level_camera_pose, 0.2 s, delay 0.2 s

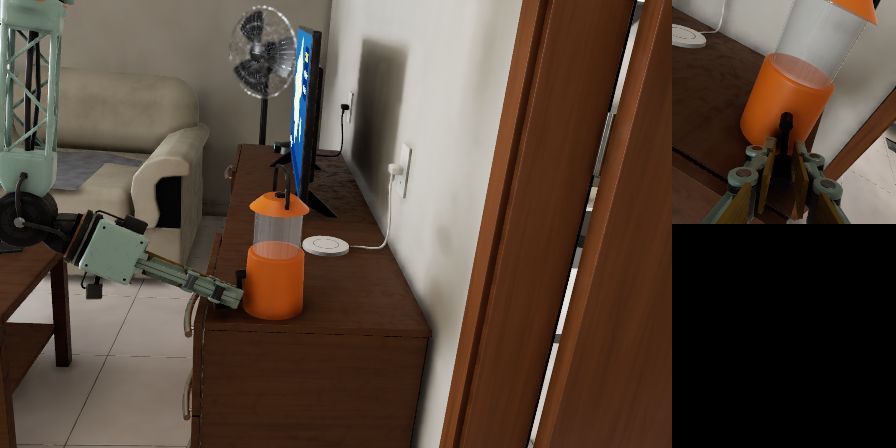R -148 467 941, 88 42 23, 36 -26 -89, 21. Camera 505, 3 32 95, 100 -10 0
R463617485588542523536474411021

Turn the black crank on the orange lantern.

R461616489579541546536529411016
